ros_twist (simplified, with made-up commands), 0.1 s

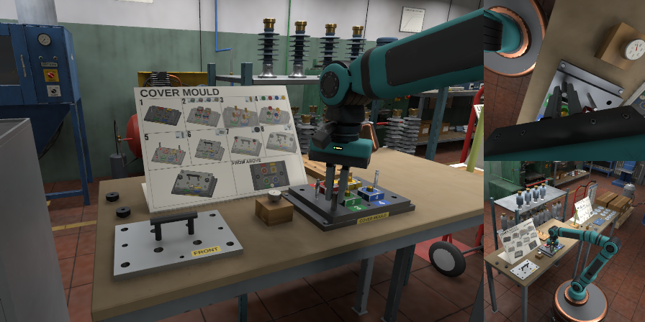R 410 -77 64, 0 0 -100, 92 38 0, 12. Base. Camera 81 434 315, 75 -60 -30, -62 -78 1

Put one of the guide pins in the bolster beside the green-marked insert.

twist: {linear: {x: 0.000, y: 0.000, z: 0.000}, angular: {x: 0.00, y: 0.00, z: 0.00}}
gripper: {position: 0.023}
cmd_vel: {linear: {x: 0.000, y: 0.000}, angular: {z: 0.00}}
